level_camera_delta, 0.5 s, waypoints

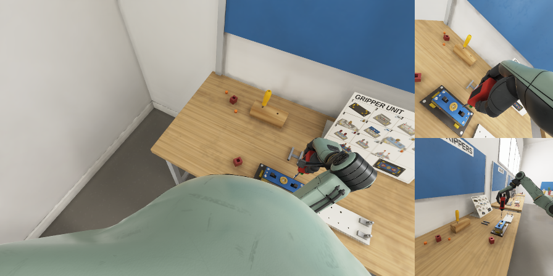R 367 677 297, 2 100 0, 35 -1 94, 35, tips 18 27 148, 31 80 150, 8 82 150, -13 52 67. Base. Camera 942, 0 86 51, 100 0 0

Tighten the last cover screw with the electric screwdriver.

R409512527501536500485t504538487i498479493m499482492r500499501 B500500500
